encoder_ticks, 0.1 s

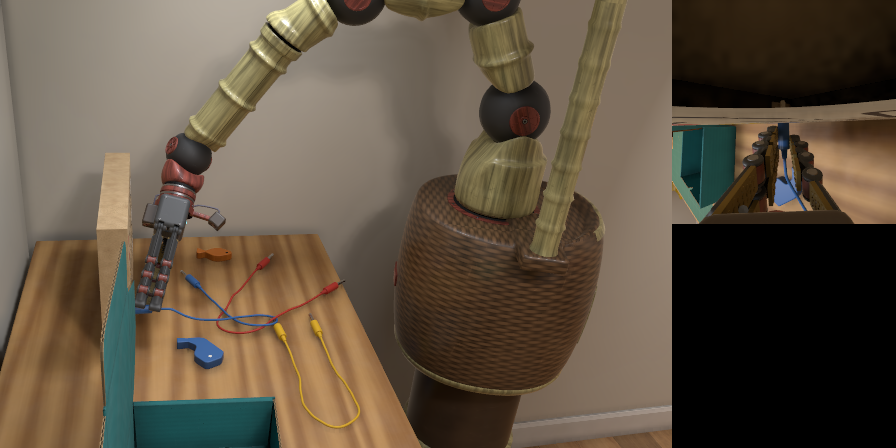R joints -8 25 60 60 68 49 -58, 631 285 77, 5 71 -70, 25 -69 -68, 14. Torso joints 272. Camera 303 1241 734, 2 -90 -44, -99 -8 10
1953,2327,2734,2729,2823,2604,1383,14,272

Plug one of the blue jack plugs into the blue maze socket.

1950,2333,2732,2718,2837,2593,1381,0,272
